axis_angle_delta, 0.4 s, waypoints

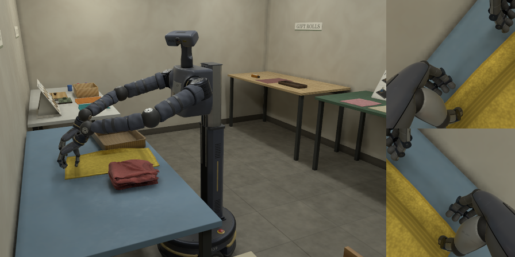R 732 -63 51, 1 4 -100, 98 18 2, 36, tips 15 21 125, 21 72 126, 4 72 125, -13 73 122, -27 75 109. L 749 120 52, 1 -3 -100, -93 37 -2, 36, tips 15 -21 124, 21 -72 126, 4 -72 125, -13 -73 122, -27 -75 109. Base. Camera 836 1815 724, -39 -87 -30, -91 42 -1

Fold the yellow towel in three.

right position: 0.9 0.3 -3.2; rotation: 0.18 0.68 0.71 0.2; gripper: 3.6; thumb: 0.0 0.0 0.0; index: 0.0 0.0 0.0; middle: 0.0 0.0 0.0; ring: 0.0 0.1 0.0; little: 0.0 0.0 0.0
left position: 1.1 -0.1 -3.5; rotation: -0.10 0.97 -0.21 0.2; gripper: 3.6; thumb: 0.0 0.0 0.0; index: 0.0 0.0 0.0; middle: 0.0 0.0 0.0; ring: 0.0 0.0 0.0; little: 0.0 0.0 0.0
base: 0.0 0.0 0.0
